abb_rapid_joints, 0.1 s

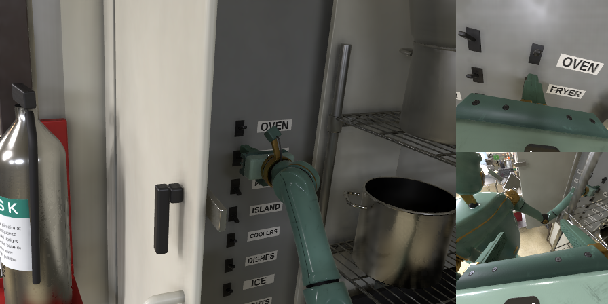R joints 85 25 -25 90 -89 120 -75, 332 -90 1771, -37 84 -39, 87 47 18, 110. L joints 49 12 26 91 140 56 -11, 583 595 1617, 71 71 1, 71 -71 -1, 0. Torso joints 716. Camera -428 331 1957, 91 28 -32, 31 -95 7
T_ROB_R: MoveAbsJ [84.9,25.0,-24.6,90.4,-89.2,119.8,-74.8], vmax, fine, tool0;
T_ROB_R: g_MoveTo 110.0;
T_ROB_L: MoveAbsJ [48.9,12.0,26.0,90.8,139.9,55.7,-10.5], vmax, fine, tool0;
T_ROB_L: g_MoveTo 0.0;
Set_torso [716.0];

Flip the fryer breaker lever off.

T_ROB_L: MoveAbsJ [49.4,12.7,26.4,87.9,140.8,53.0,-9.1], vmax, fine, tool0;
